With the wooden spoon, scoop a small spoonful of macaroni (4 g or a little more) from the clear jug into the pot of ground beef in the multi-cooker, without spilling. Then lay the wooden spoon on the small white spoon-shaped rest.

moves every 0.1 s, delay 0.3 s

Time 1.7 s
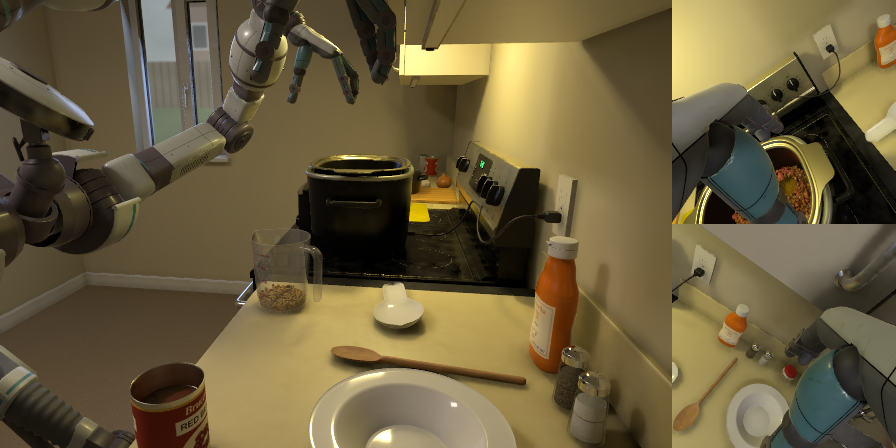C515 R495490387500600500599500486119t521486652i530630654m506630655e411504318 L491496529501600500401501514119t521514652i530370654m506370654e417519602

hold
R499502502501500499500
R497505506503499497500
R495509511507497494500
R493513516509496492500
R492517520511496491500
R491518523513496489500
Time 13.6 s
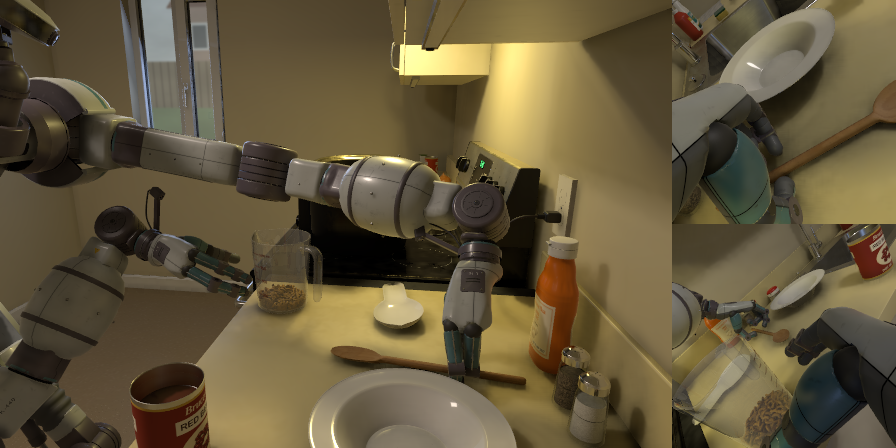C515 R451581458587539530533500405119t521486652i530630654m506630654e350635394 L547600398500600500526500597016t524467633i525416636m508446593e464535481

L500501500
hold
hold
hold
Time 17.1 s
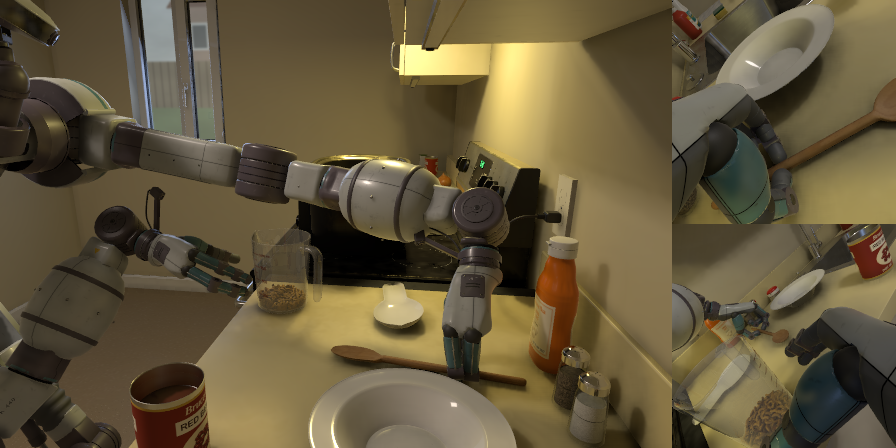C515 R451581458587539530533500405119t521486652i530630654m506630654e350635394 L547601398500600500526500597000t524458633i527430634m509446589e464536480

Lt500496498m500500496
L500499500t501494497i501506497m500500496
L500492501t502488494i502511494m500499497
L500482502500499500500t502482491i503517490
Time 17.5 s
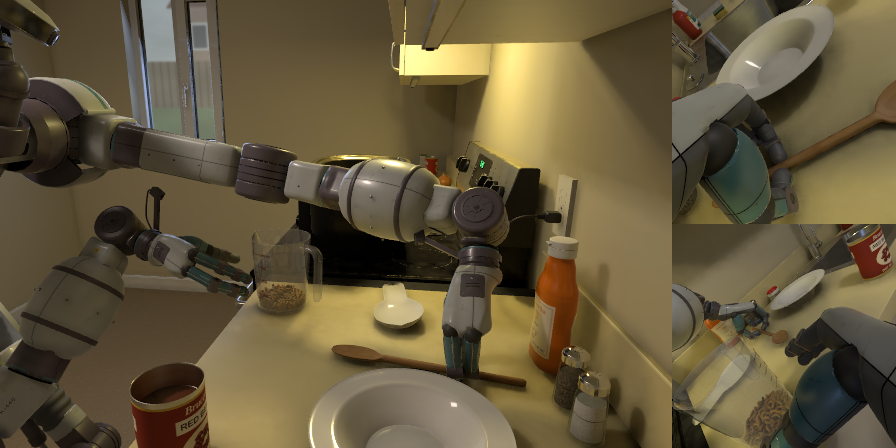C515 R451581458587539530533500405119t521486652i530630654m506630654e350635394 L547601398500600500526500597000t524457633i528430635m509446584e464536480

L499470504m500499498
L499461507500498500500t502482491i503518489
L500455511500496500500
L500455517500494501500m500500499e506478535
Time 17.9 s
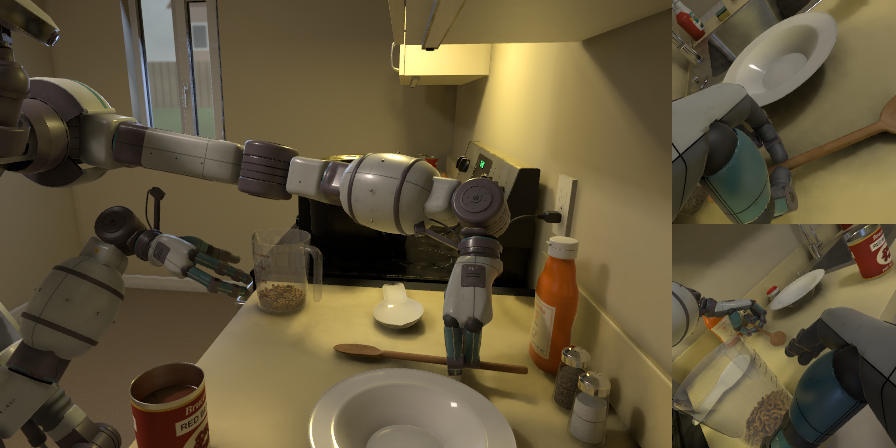C515 R451581457587539530533500406119t521486652i530630654m506630654e350635394 L546594398501600500525500597000t524455632i528431635m509445581e465534485

L500462527500489501500
L500469536501485500500
L499478541501483500500
R500500501 L498484542500482500500
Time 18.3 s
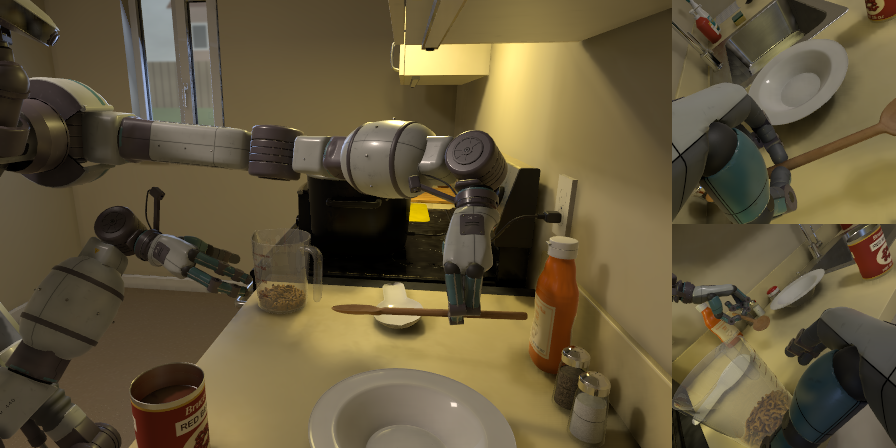C515 R451581457587539530533500406119t521486652i530630654m506630654e350635394 L546575406501600501515499599000t524455633i528431635m509445579e468525501

L495487542500482501500e493491559
L493486542500482501500e490487557
L491485541501482500500
L488487541501482500500
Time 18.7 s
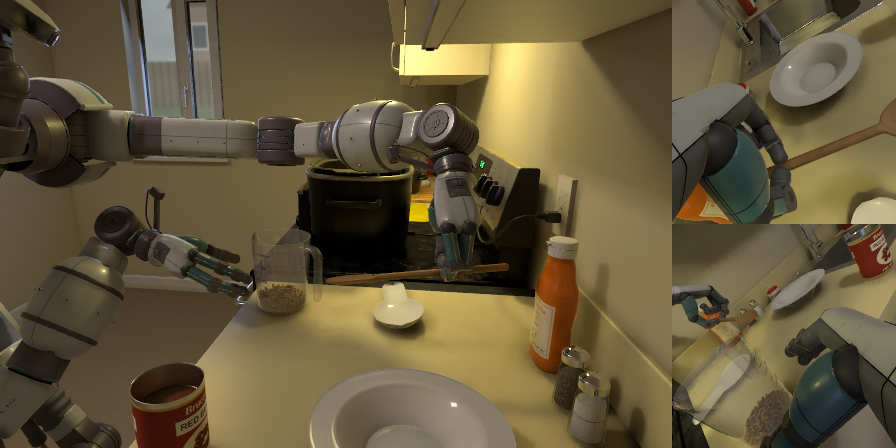C515 R451581458587539530533500406119t521486652i530630654m506630654e350635394 L545567424501600502488498599000t524455633i528432635m509445579e466522528

L487485540501482500500
L485485540501482500500
L484483539501482500500e480483543
L482483538500481500500e478483542
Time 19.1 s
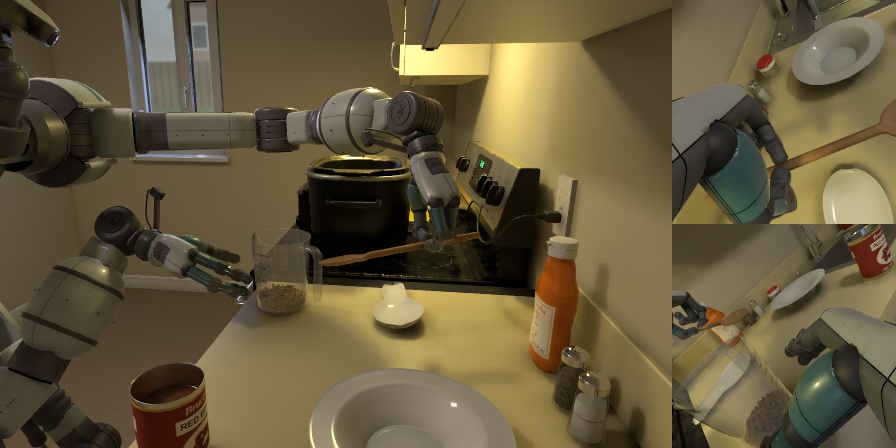C515 R451581458587539530533500406119t521486652i530630654m506630654e350636394 L540561442501600504462497592000t524455633i528432635m509445579e460516551

L481481537501481500500e477483539
L479481537501482501500e478485534
R500499500 L479478535501482501500t504483492e478485531
R501500500 L478478534501482501500e479486527
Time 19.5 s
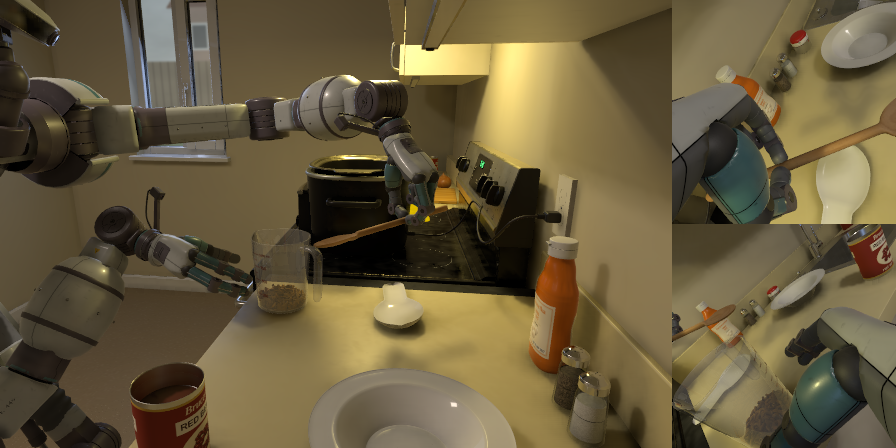C515 R451581458587539530533500406119t521486652i530630654m506630654e350636394 L532554459501600505437497578000t524455633i528432635m509445579e450509569

R507503499 L477477532501482500500e479487525
R515506499 L476475531501482500500e479487523
R521509500 L475476529502482501500e481486520
R526508501 L475474527502482501500e482484516
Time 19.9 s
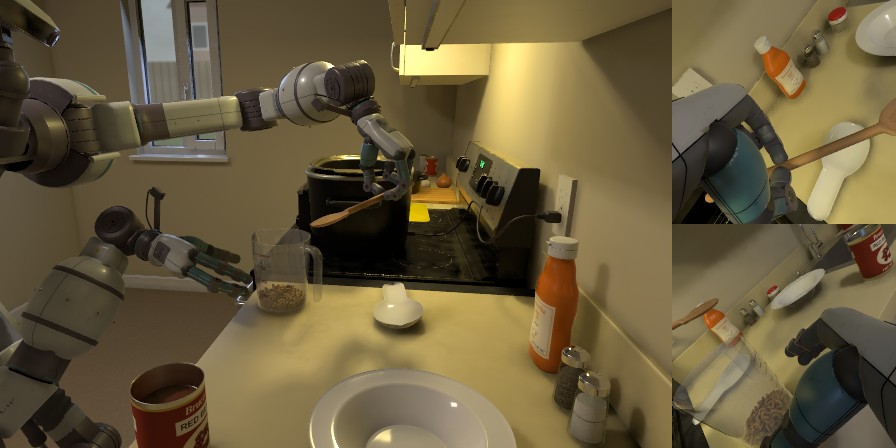C515 R452581458587539530533500406119t521486652i530630654m506630654e351635394 L523544474500600505418497558000t524455633i528432635m509445579e440503582

R526509503 L474475525502482501500
R524508505e514497502 L473475523502482500500
R522506507e514496503 L475476519502484500500
R521506508e513497505 L478480515501486501500
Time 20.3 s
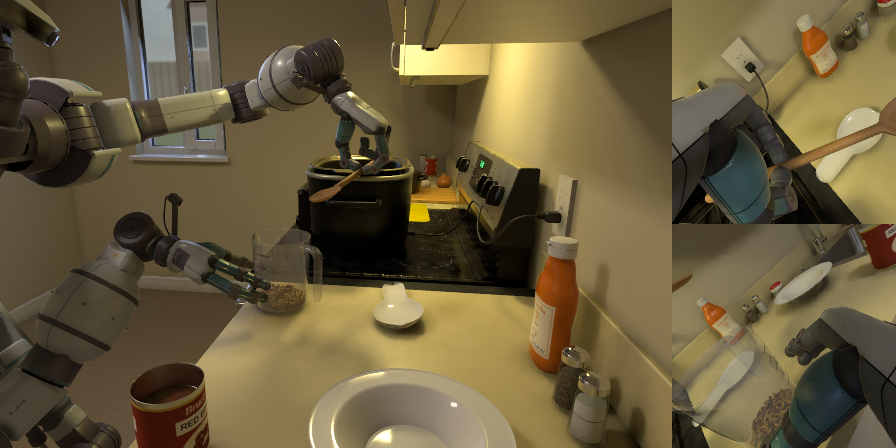C515 R463585458587539530533500406119t521486652i530630654m506630654e355635394 L511533486498600506406496533000t524455633i528432635m509445579e431498591

R518506506 L484486510501490501500
R514504504 L489491506501493501500
R508502502 L495495502
R503501501
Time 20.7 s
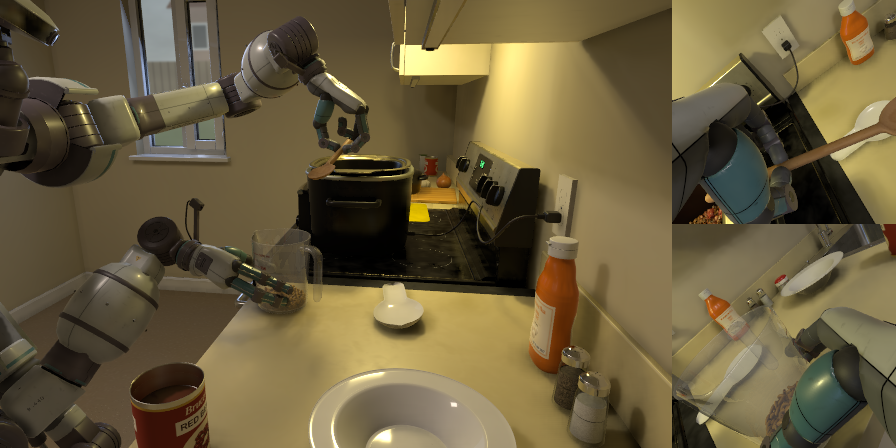C515 R472588461587539530533500405119t521486652i530630654m506630654e361633396 L502525493498600506401497513000t524455633i528432635m509445579e426494595

hold
hold
hold
hold
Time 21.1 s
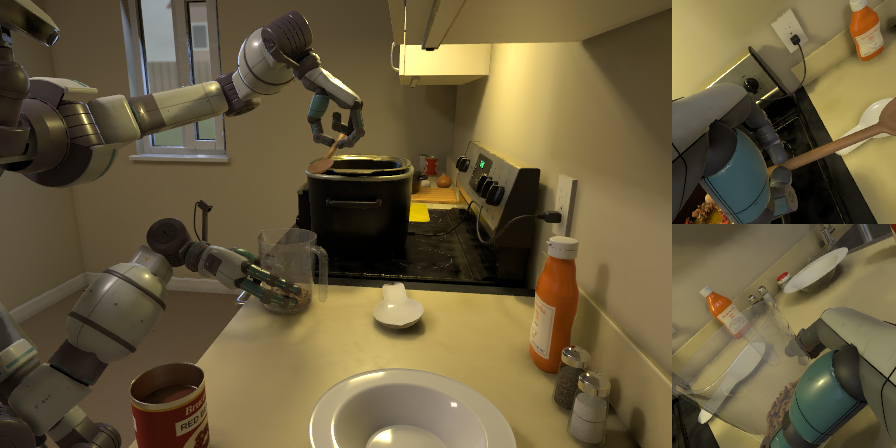C515 R474588462587539530533500405119t521486652i530630653m506630654e362633396 L500524494497600507401496510000t524455633i528432635m509445579e426493595

Rt500501500m500499500 L500500500
Rt500504501m500496500
Rt500505501m500495500
Rt500507501m500495500
Rt500507501m500495500
Rt500506500m500495500
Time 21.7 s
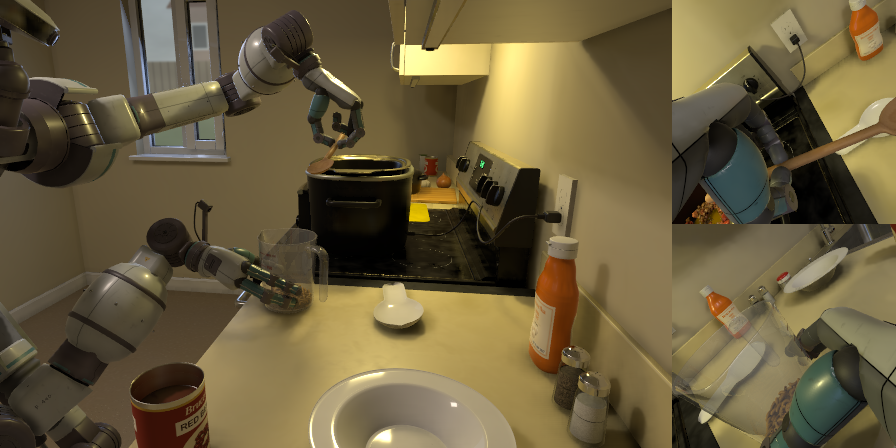C515 R474588462587539530533500405119t522488652i530630653m506628654e362633396 L500524494496600507401496510000t524455633i528432635m509445579e426493594

Rt499500500m500495500
Rt500498500m500495500
Rt500502500i500499500m500499500
Rt500516501i500492502m500498500
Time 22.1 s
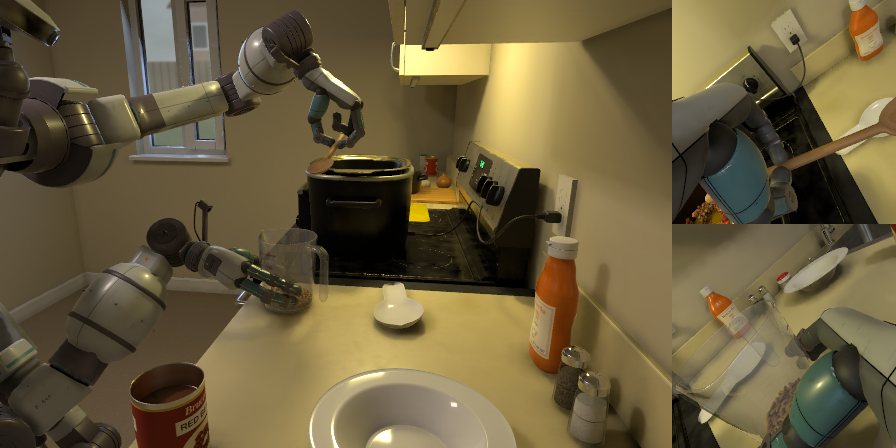C515 R474588462587539530533500405109t522496653i530630653m506621654e362633396 L500524494496600507401496510000t524455633i528432635m509445579e426493594

Rt500526502i500487504m500494501
Rt501528501i499484504m500490500
Rt501525501m500489500
Rt501527500i499482504m500487500
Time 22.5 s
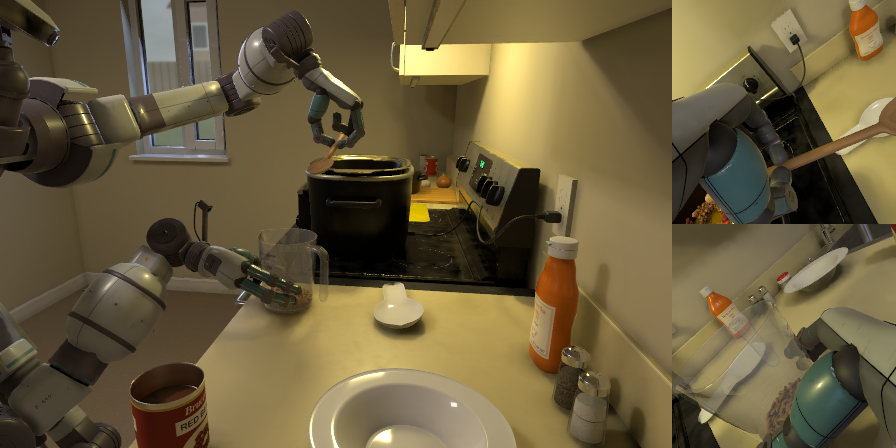C515 R474588462587539530533500405103t522500653i530627654m506621654e362633396 L500524494496600507401496510000t524455633i528432635m509445579e426493594

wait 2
R501492497498500500500
R502482493495499501500
R503472488491499502500e523493497
R504468484487499503500e530491493
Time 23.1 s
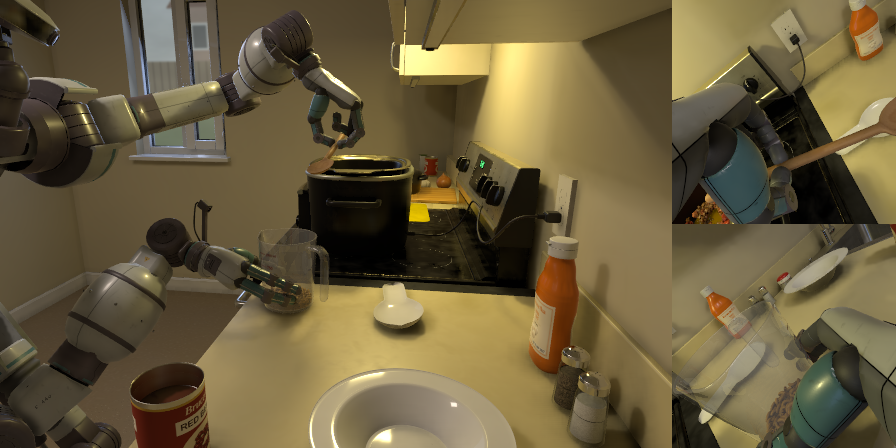C515 R474588462587539530533500405102t521500653i529625655m506619655e362633396 L500524494496600507401496510000t524455633i528432635m509445579e426493594

R505471480484499503500e530490488
R505478478482500503500e526490483
R505482476482500503500e523489478
R505484476482499503500e522488476
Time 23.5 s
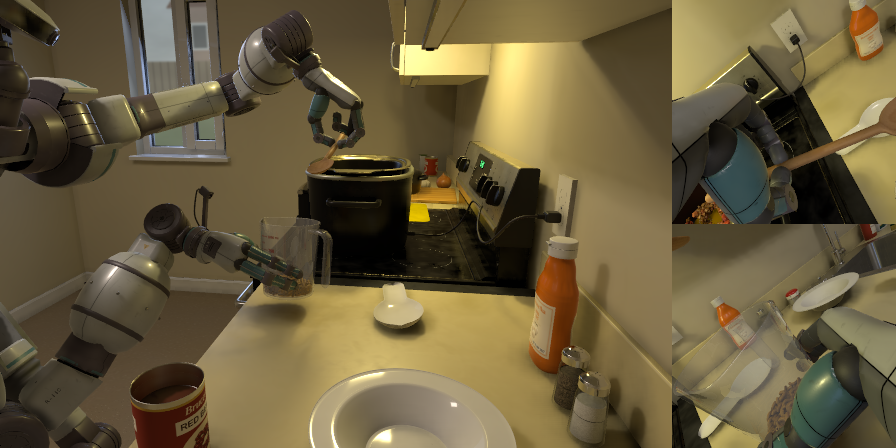C515 R475576456585546525534486407102t520499653i529625655m505619655e373630393 L500524494496600507401496510000t524455633i528432635m509445579e426493594

R505485476482499503500e520488474
R505485477482499503500e519487474
R506486476482499503500e518485472
R505488476482499504500t503529500i500485503m501489499e514486473
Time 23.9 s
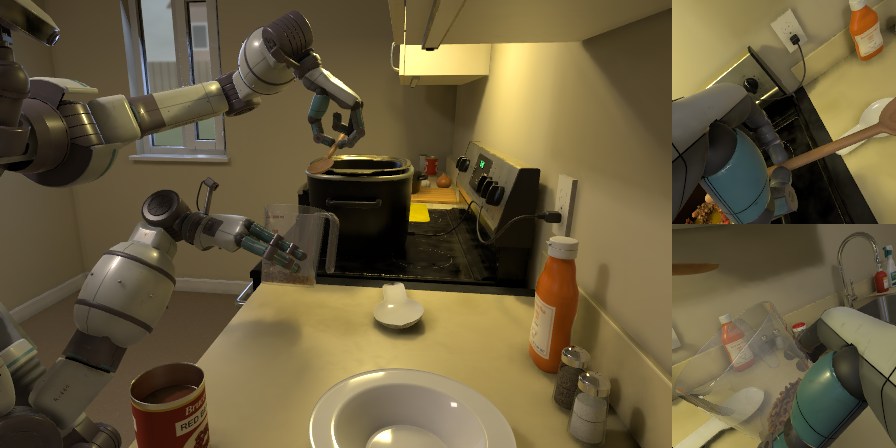C515 R477569445583555511536463415102t520499653i529625655m505619655e383625383 L500524494496600507401496510000t524455633i528432635m509445579e426493594

R505488476482499503500e503494483
R504488476482499503500e492502493 L499501499
R504489475482499503500e491503493 L498507496501499501500
R504488474482499503500e498495480 L498515491502498502500
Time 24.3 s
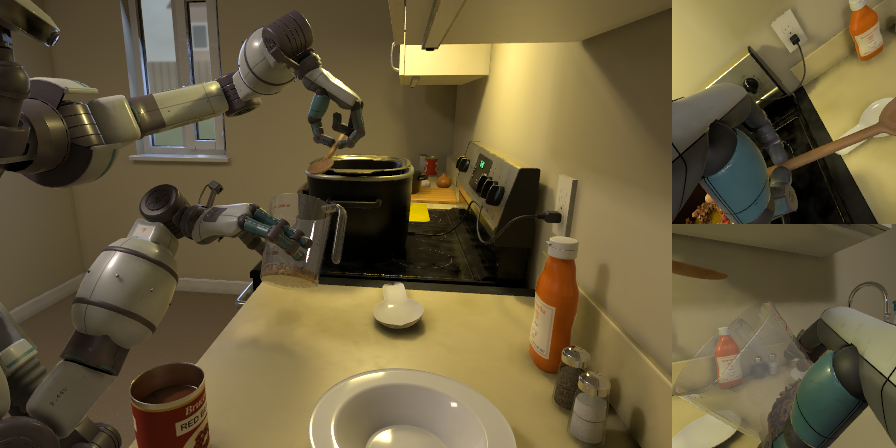C515 R480564434580561496540443428102t521499653i529624655m505619655e388620373 L500524494496600507401496510000t524455633i528432635m509445579e426493594

R505491473482500503500e504488469 L497526483503498504500
R505491472482500502500e505483463 L496531478503497504500
R505491473482499503500 L495532474503497504500
R504491473482499503500 L495527473502498503500
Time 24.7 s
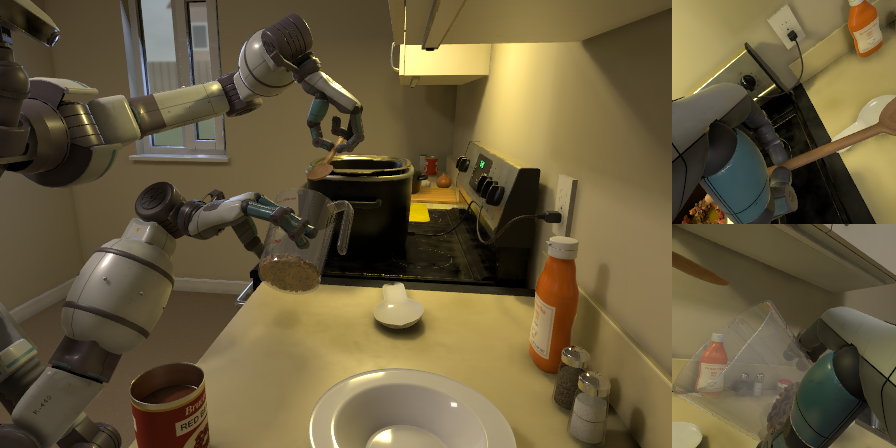C515 R481560424577562483544429444101t521499653i530624655m506619654e387619369 L500527492495600508401494508000t524455633i528432635m509445579e428493593

R503491475484499503500 L495521473
R502494478486499503500e498483468 L495516474t505483492i504518487
R501495484490499502500e499485474 L496512478
R501497489494499501500 L497509483
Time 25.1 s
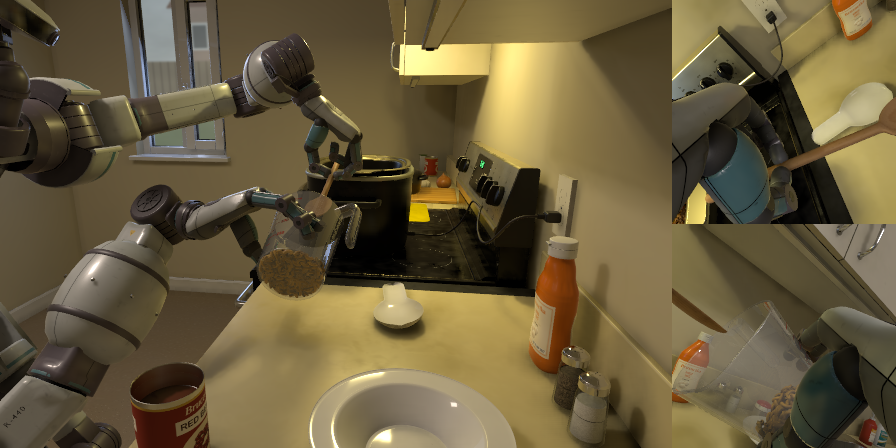C515 R484555410574557465548418469101t522499653i530624655m506619654e388610350 L497541480488599512401488504000t524455633i528432635m509445579e438495582

R500498495497500500500 L499504492
hold
R500499501500500500500 L500500501
R500499501
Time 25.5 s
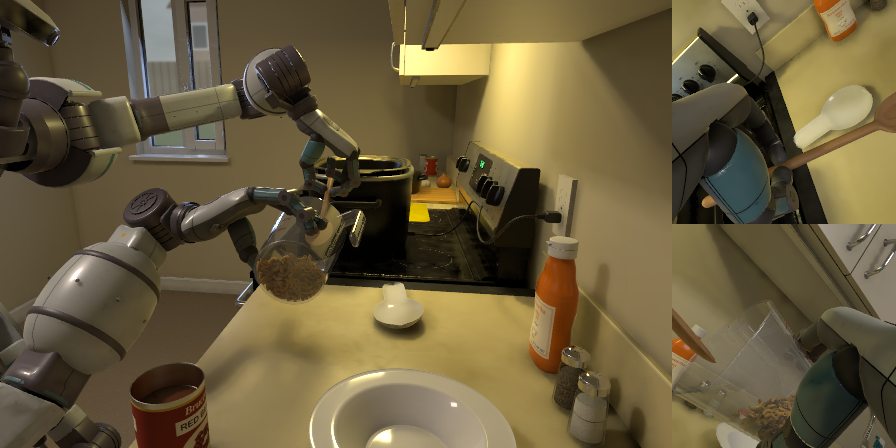C515 R484554403573554458551416481101t522499653i530624655m506619654e387606342 L496546471488599512401488504000t525456633i527432635m509445579e443496577

L499500500
Rt501530500i500484503
Le500495499
L499499500
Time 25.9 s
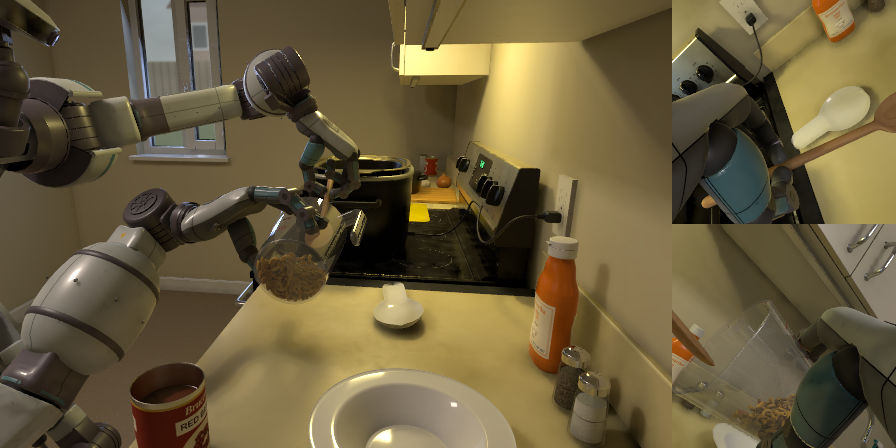C515 R484553403573554458551416481101t522499653i530624655m506619654e387606342 L496546471488599512401488504000t525455633i527432635m509445579e443496577

hold
hold
hold
hold
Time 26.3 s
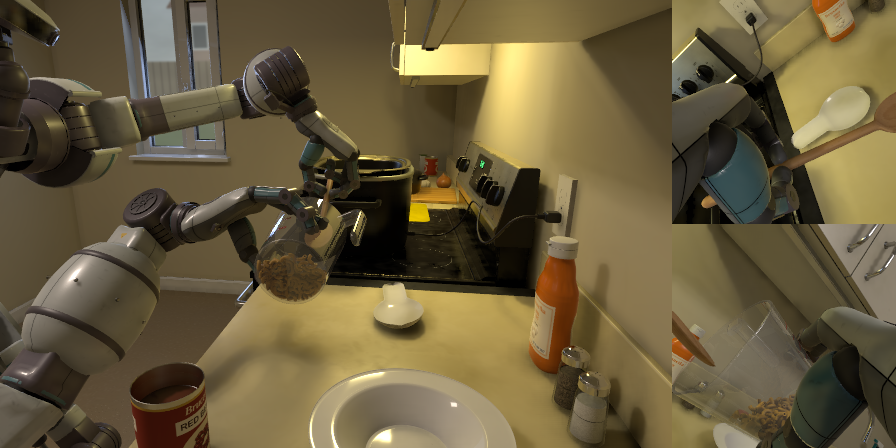C515 R484553403573554458551416481101t522499653i530623655m506619654e387606342 L496546471488599512401488504000t525456633i527432635m509445579e443495577

hold
hold
hold
L500503497500501500500
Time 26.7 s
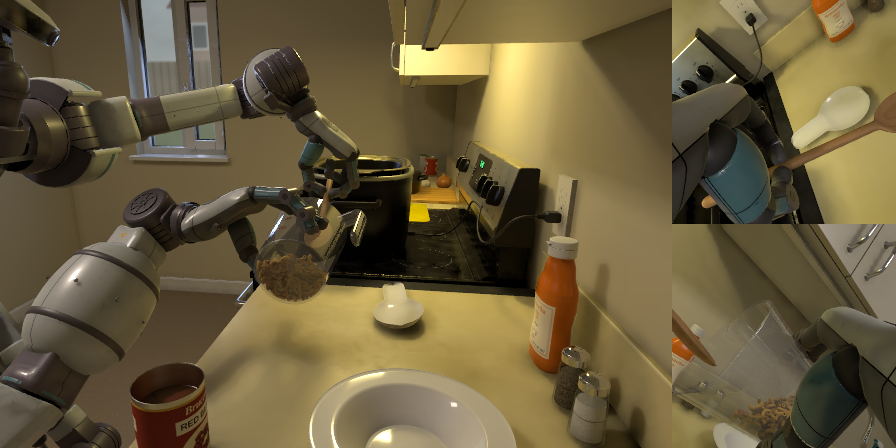C515 R484553403573554458551416481101t522499653i530623655m506619654e387606342 L496546471488599512401488504000t525455633i527432635m509445579e443495577

R499499499 L500508492499502501500
R500498499 L499512487497503502500
R500498499 L499515483496503502500
L499516482496503502500e507507491
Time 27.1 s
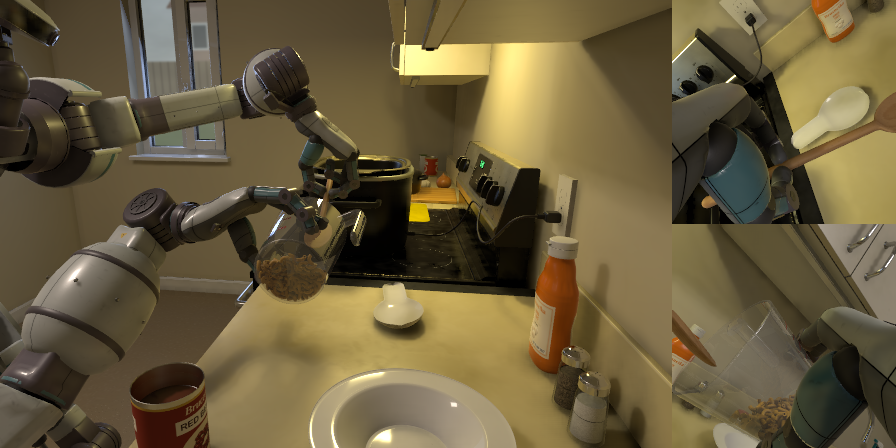C515 R484553403573554458551416481101t522499653i530623655m506619654e387606342 L496547471489599512401488505000t525455633i527432635m509445579e443496577

R499498499 L498514481496502501500e507504490
L497510481497501500500
L497508481497501500500
L497505480497500500500
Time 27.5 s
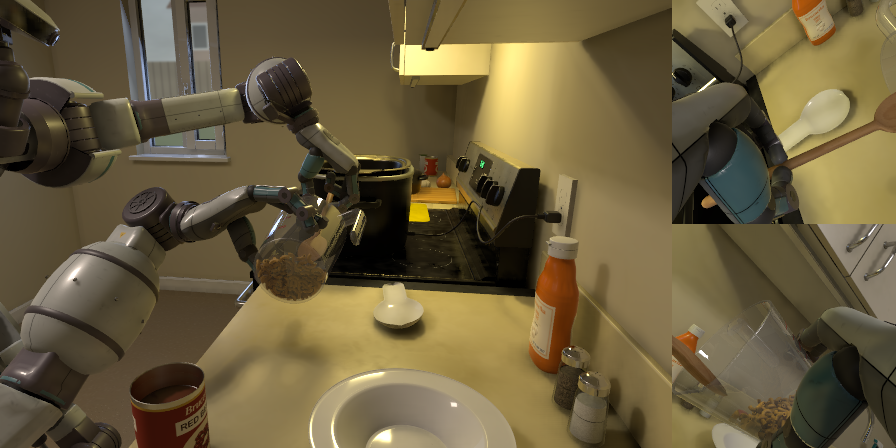C515 R484553403573554458551416481101t522499653i530623655m506619654e387606342 L495553464486599508402485510000t525455633i527432635m509445579e446499574

R500500501 L497507480497500501500t503484493
L497506480
L497506481498500500500
L497507484497500500500e505501491
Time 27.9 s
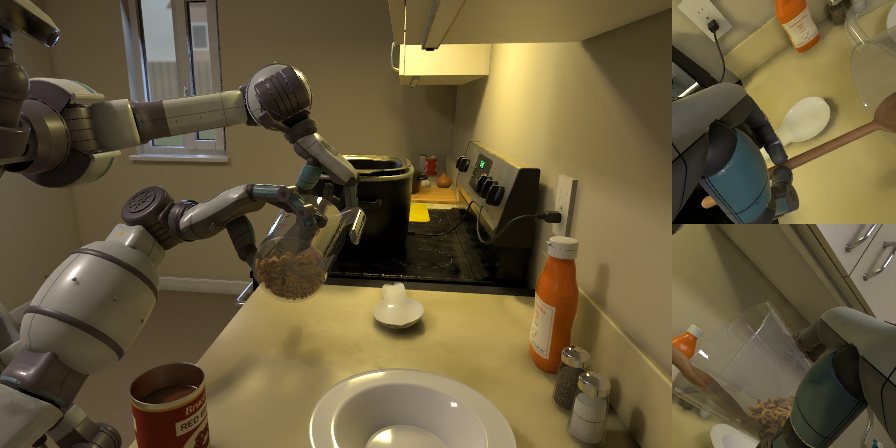C515 R484553402573554458551416481101t521499653i530623655m506619654e388606342 L494557454485599504402485511000t525455633i527432635m509445579e450501568

L498507488496500500500e503503494
L499506494496500500500
L499506498495500500500
L500507501494500501500
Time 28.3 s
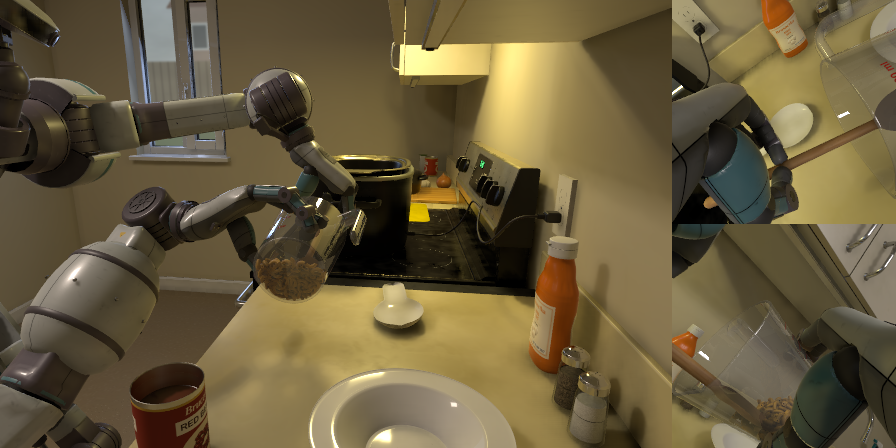C515 R484553402573554458551416481101t521499653i530623655m506619654e388606342 L493560447485599501402485512000t525456633i527432635m509445579e453502564

L500507502493500501500
L500507501491500501500
L500508500490500502500
L500508500489500502500
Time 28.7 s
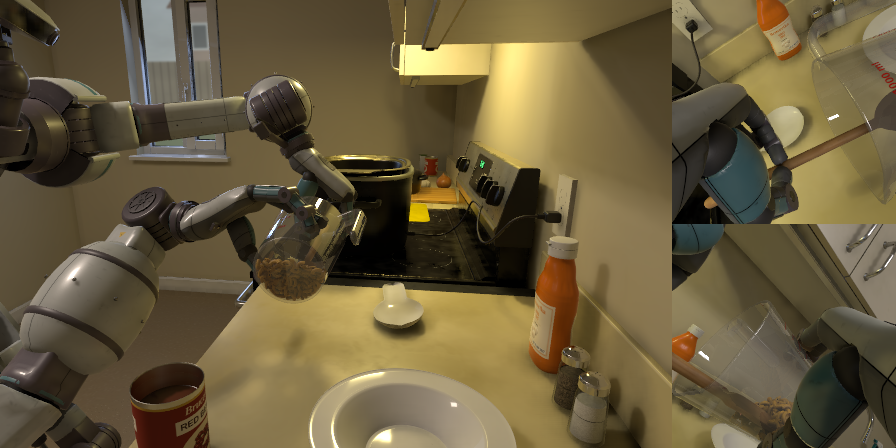C515 R484553402573554458551416481101t521499653i530623655m506619654e387606341 L493562445484599494402485513000t525456633i527432635m509445579e452506566

L499508499488500501500
L499508498488500501500
L499508497489500502500e491512513
L500509497489500502500
